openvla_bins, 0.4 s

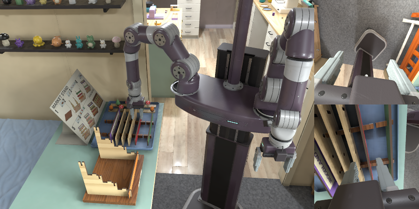R -114 68 1513, 4 82 58, 99 3 -10, 40. L 403 222 934, 4 81 59, -100 -2 9, 94. Base. Camera 1054, -4 -81 -59

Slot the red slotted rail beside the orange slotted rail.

128 126 131 127 128 128 108 128 128 128 128 128 128 255 128 128 128
